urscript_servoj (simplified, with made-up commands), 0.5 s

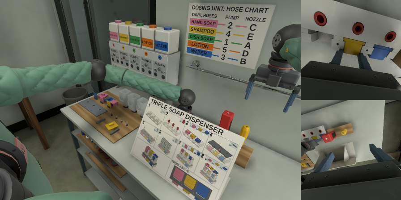R joints 99 57 -87 95 -85 100 -142, 813 -404 350, 0 0 -100, 0 -100 0, 110. L joints 80 16 -95 83 81 -80 68, 821 -87 28, 0 0 -100, 0 -100 0, 43. Torso joints 615. Base. Camera 163 -458 669, 62 58 -52, 68 -73 0
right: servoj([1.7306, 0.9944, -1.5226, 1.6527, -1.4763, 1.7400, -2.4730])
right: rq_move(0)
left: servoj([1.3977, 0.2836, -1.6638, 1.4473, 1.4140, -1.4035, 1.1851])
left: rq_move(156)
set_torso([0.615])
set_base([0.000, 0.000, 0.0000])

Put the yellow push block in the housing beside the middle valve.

left: servoj([1.3974, 0.2830, -1.6636, 1.4472, 1.4145, -1.4049, 1.1854])
left: rq_move(128)
set_base([0.000, 0.000, 0.0004])
